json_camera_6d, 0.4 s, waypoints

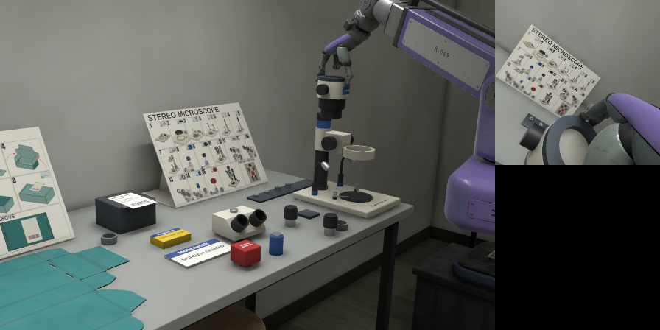R 239 -237 1539, -4 97 24, -66 -21 73, 80, tips 15 0 122, 24 96 121, 6 93 123, -8 29 64, -17 31 56. Base. Camera 530, 3 -97 -24
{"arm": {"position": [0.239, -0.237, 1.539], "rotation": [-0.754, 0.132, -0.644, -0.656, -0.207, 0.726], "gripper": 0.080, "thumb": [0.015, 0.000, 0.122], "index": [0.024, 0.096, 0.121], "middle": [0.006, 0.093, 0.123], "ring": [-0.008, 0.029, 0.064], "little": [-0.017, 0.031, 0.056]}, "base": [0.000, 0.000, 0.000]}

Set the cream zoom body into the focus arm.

{"arm": {"position": [0.324, -0.235, 1.607], "rotation": [-0.756, 0.139, -0.640, -0.654, -0.207, 0.727], "gripper": 0.065, "thumb": [0.016, 0.030, 0.120], "index": [0.023, 0.085, 0.124], "middle": [0.006, 0.078, 0.122], "ring": [-0.008, 0.029, 0.062], "little": [-0.016, 0.031, 0.058]}, "base": [0.000, 0.000, 0.000]}
